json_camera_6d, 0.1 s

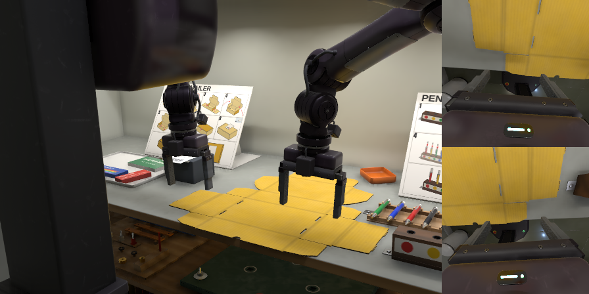R 186 121 966, -1 96 28, 82 17 -55, 110. L -79 88 1147, 9 97 21, 81 5 -58, 110. Base. Camera 1264, -5 -97 -25
{"right": {"position": [0.186, 0.121, 0.966], "rotation": [0.572, -0.227, 0.788, 0.820, 0.166, -0.548], "gripper": 0.110}, "left": {"position": [-0.079, 0.088, 1.147], "rotation": [0.573, -0.227, 0.788, 0.814, 0.047, -0.579], "gripper": 0.110}, "base": [0.000, 0.000, 0.000]}

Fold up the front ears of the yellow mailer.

{"right": {"position": [0.186, 0.123, 0.966], "rotation": [0.572, -0.228, 0.788, 0.820, 0.166, -0.548], "gripper": 0.110}, "left": {"position": [-0.079, 0.090, 1.148], "rotation": [0.573, -0.227, 0.788, 0.814, 0.048, -0.578], "gripper": 0.110}, "base": [0.000, 0.000, 0.000]}
